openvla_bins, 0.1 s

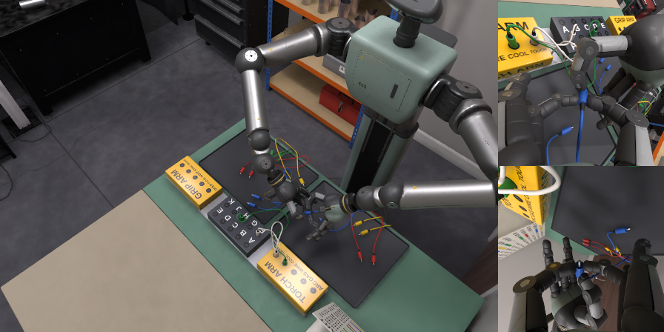R 195 167 1287, 63 76 18, 29 -44 85, 8, tips 0 -15 128, 23 86 142, 0 10 130, -23 77 145. L 201 163 1279, -68 28 67, -17 -96 23, 8, tips 0 16 129, 23 -81 143, 0 -10 130, -23 -88 141. Base. Camera 1271, -1 -59 -81

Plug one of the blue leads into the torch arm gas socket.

128 128 128 128 128 128 0 128 126 129 128 128 128 128 131 130 128 128 129 128 128 128 128 128 128 0 128 128 128 128 128 128 128 128 128 128 128 128 128 128 128
